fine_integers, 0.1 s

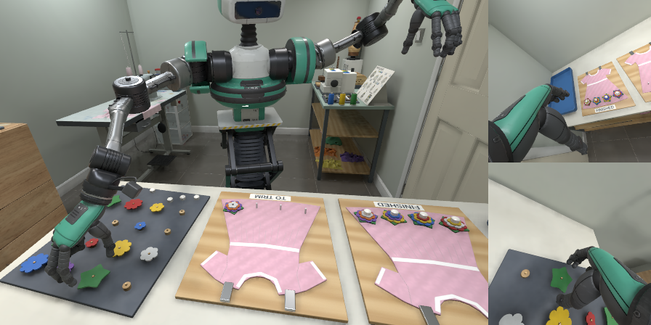R 682 -439 849, 2 -1 -100, 73 -68 2, 65, tips 15 7 124, 24 87 126, 6 87 125, -10 40 66, -21 39 60. L 446 396 1220, 0 0 -100, -100 0 0, 96, tips 15 12 123, 21 -106 124, 4 -106 125, -13 -107 122, -28 -104 102. Base. Camera 1083 -152 1264, -89 10 -45, 13 99 -3
68190,-43887,84942,28650,12525,285,6537,1453,672,12445,2384,8708,12571,593,8711,12529,-969,4032,6632,-2101,3895,5974,44650,39591,122046,-22191,22227,-23,9600,1503,1198,12309,2110,-10566,12424,401,-10620,12530,-1255,-10691,12154,-2815,-10437,10222,0,0,0

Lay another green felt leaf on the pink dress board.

68489,-43913,84303,28654,12520,293,6502,1458,668,12446,2381,8725,12570,589,8728,12532,-972,4038,6595,-2078,3887,5974,44631,39585,122054,-22190,22227,-26,9600,1504,1198,12309,2110,-10566,12423,401,-10620,12530,-1255,-10691,12154,-2815,-10437,10222,-1,-3,2
